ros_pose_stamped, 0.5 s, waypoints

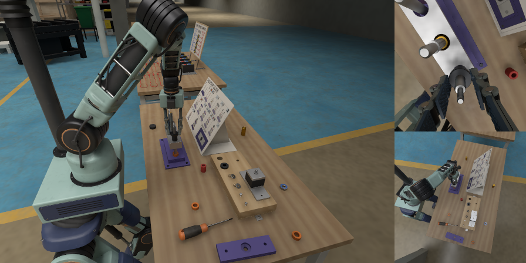R 319 260 174, 0 -1 -100, 96 -27 1, 35. Base. Camera 194 -592 699, 22 82 -53, 96 -26 0
pose: {position: {x: 0.3193, y: 0.2599, z: 0.1735}, orientation: {x: 0.797, y: 0.603, z: 0.000, w: 0.004}}
gripper: {position: 0.0355}
base: {forward: 0.0000, left: 0.0000, turn_left: 0.000}

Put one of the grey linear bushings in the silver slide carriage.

pose: {position: {x: 0.3203, y: 0.2602, z: 0.1433}, orientation: {x: 0.797, y: 0.604, z: -0.003, w: 0.002}}
gripper: {position: 0.0245}
base: {forward: 0.0000, left: 0.0006, turn_left: 0.000}
